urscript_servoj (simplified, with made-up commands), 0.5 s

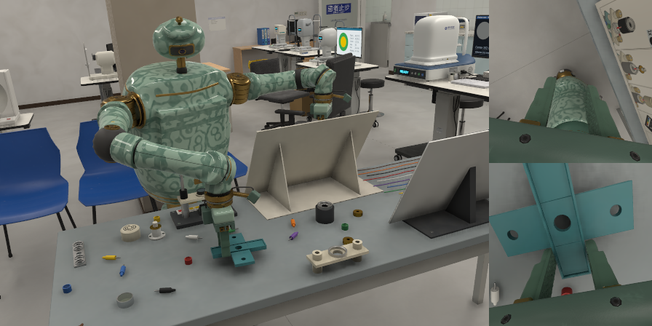R joints 102 34 -100 69 -116 95 -57, 628 -254 43, 1 0 -100, 89 -46 1, 37. L joints 83 84 -60 122 136 -122 -70, 400 398 141, 0 -1 -100, 50 -87 1, 35. Torso joints 231. Base. Camera 1401 -796 603, -73 59 -34, 65 76 -7
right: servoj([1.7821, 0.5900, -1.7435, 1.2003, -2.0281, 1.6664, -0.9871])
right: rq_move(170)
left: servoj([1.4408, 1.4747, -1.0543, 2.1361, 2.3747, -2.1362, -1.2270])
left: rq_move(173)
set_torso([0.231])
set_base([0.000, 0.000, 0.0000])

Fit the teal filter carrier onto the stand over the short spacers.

right: servoj([2.0324, 0.7348, -1.7644, 1.6629, -1.9799, 1.8306, -1.2818])
right: rq_move(193)
left: servoj([1.4402, 1.4753, -1.0545, 2.1367, 2.3735, -2.1348, -1.2277])
set_base([0.000, 0.000, -0.0004])
